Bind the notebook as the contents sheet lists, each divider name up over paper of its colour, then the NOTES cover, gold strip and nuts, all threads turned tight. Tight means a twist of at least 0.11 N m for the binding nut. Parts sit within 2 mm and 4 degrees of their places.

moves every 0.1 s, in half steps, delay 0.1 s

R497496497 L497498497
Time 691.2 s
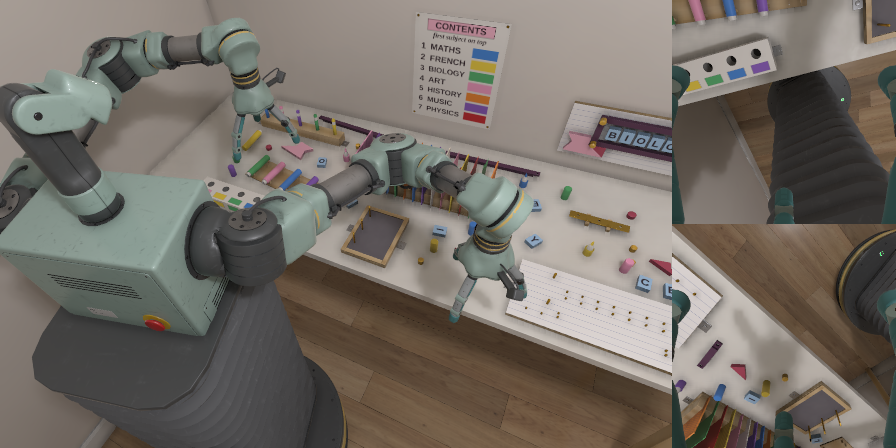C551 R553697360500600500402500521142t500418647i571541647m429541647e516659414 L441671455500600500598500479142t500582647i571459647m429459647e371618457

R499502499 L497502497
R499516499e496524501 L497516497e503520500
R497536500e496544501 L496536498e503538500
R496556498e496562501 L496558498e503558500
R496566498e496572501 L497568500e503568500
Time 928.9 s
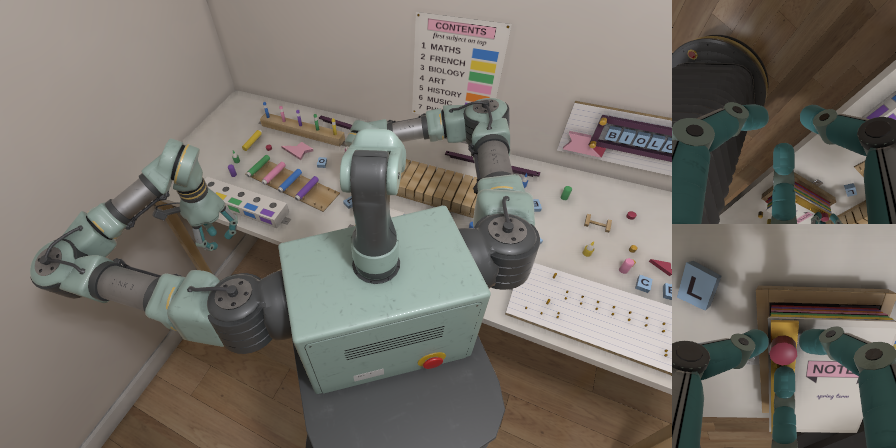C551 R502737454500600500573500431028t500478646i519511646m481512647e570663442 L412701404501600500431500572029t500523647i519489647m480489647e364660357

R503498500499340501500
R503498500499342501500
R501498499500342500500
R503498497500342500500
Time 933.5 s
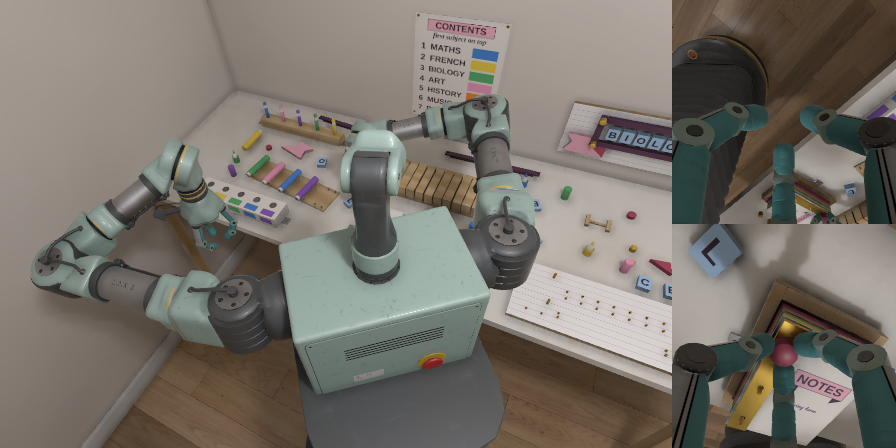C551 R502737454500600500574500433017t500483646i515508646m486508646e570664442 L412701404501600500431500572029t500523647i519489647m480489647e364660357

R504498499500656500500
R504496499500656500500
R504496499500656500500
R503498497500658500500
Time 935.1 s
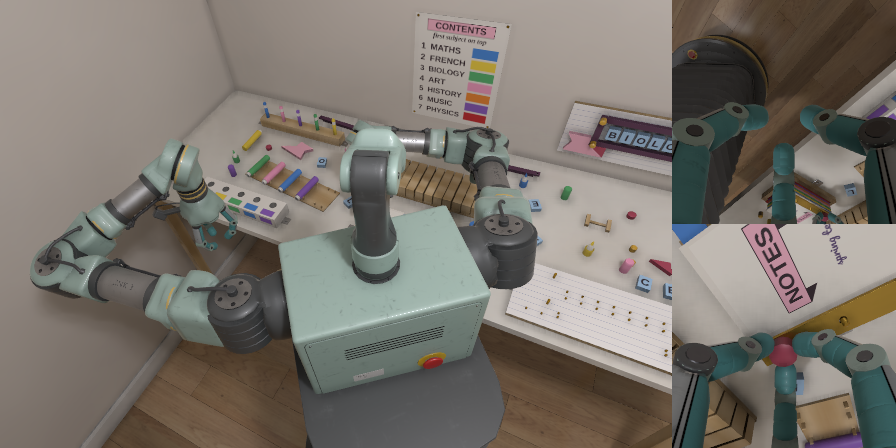C551 R502737455499600500400499493017t500483646i514509646m486508646e571682439 L412701404501600500431500572029t500523647i519489647m480489647e364660357

hold
Ri494497497
Rt500509496i490494494m510490493
Rt500514493i484490490m516486488
R503498497500508500500m517486488
R503496497500520500500m516487489
R503496497500534500500
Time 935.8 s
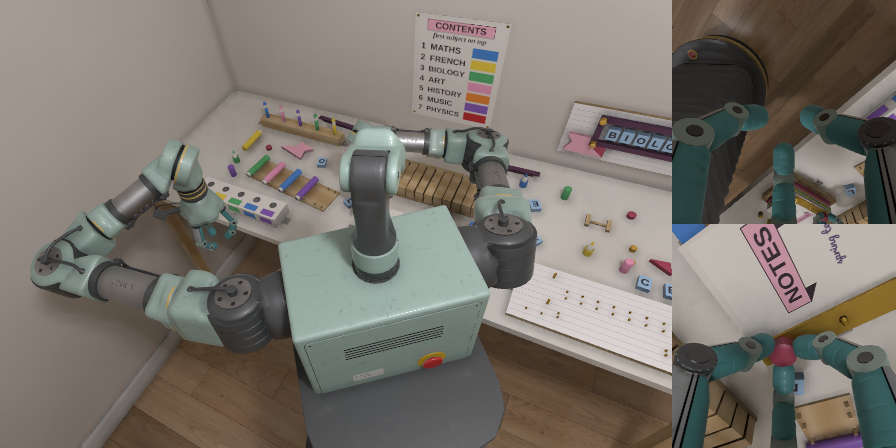C551 R502737455499600500400499495016t500483646i513509645m486508646e571683439 L412701404501600500431500572029t500523647i519489647m480489647e364660357

R503496497500542500500
R503496497500548500500
R503496497500548500500
R503496497500542500500
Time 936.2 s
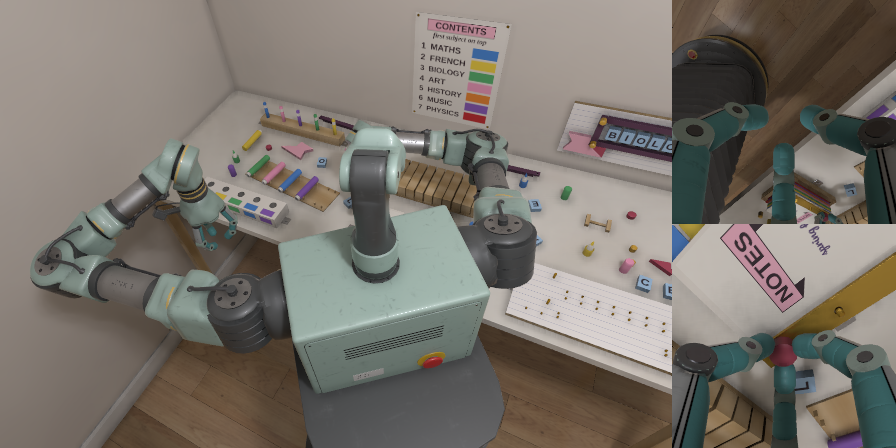C551 R502737455500600500401500515016t500483646i514508645m487509646e571684438 L412701404501600500431500572029t500523647i519489647m480489647e364660357

R503496497500528500500m514485489
hold
hold
Ri482494491m514483489
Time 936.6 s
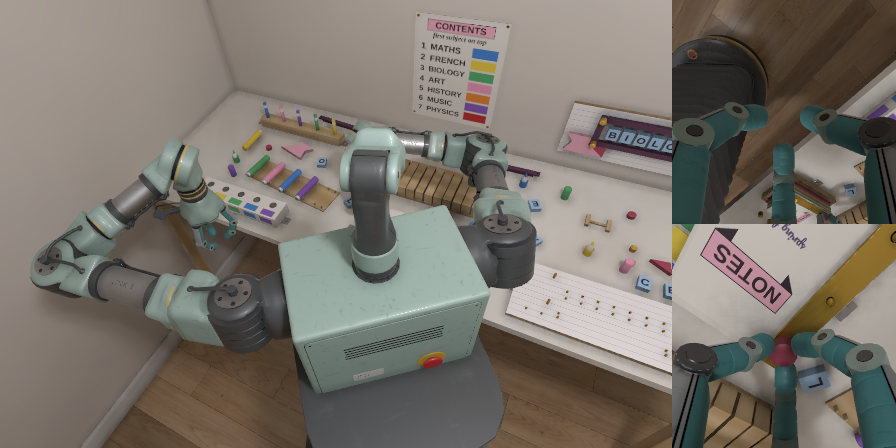C551 R502737455500600500404500530016t500483646i514507645m487509646e571685438 L412701404501600500431500572029t500523647i519489647m480489647e364660357

hold
hold
R503496497500512500500t500515492i481494490
R503496497500522500500m515484488
R503496497500532500500
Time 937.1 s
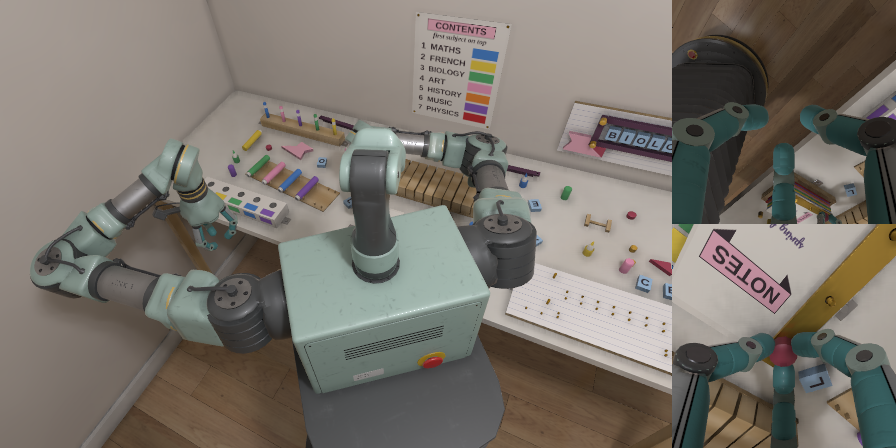C551 R502737455500600500405500532016t500484646i514507645m486508646e571686438 L412701404501600500431500572029t500523647i519489647m480489647e364660357

R503496497500534500500t500514493
R503496497500528500500m516483488
hold
hold
